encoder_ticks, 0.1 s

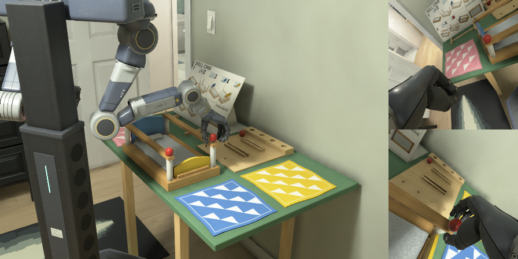R joints 36 -23 16 123 16 -65 -15, 264 -402 150, 0 0 -100, 81 -59 -1, 40, tips 15 19 124, 21 74 125, 4 74 126, -13 75 122, -28 76 110. L joints 15 -42 11 140 33 -72 -45, 247 206 200, 0 0 -100, -94 34 0, 0, tips 13 -42 123, 22 -49 125, 3 -50 125, -13 -51 121, -28 -53 109. Torso joints 671. Base. Camera -1047 -840 783, 86 33 -40, 36 -93 0
2458,1789,2233,3445,2225,1306,1876,40,15,19,124,21,74,125,4,74,126,-13,75,122,-28,76,110,2224,1570,2175,3645,2424,1232,1538,0,13,-42,123,22,-49,125,3,-50,125,-13,-51,121,-28,-53,109,671,0,0,2048

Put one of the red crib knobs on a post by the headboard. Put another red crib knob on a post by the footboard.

2458,1799,2242,3467,2227,1273,1876,40,15,19,124,21,74,125,4,74,125,-13,75,122,-28,77,110,2224,1570,2174,3645,2424,1232,1538,0,13,-45,122,23,-52,126,4,-49,125,-13,-51,121,-28,-53,109,671,0,0,2048
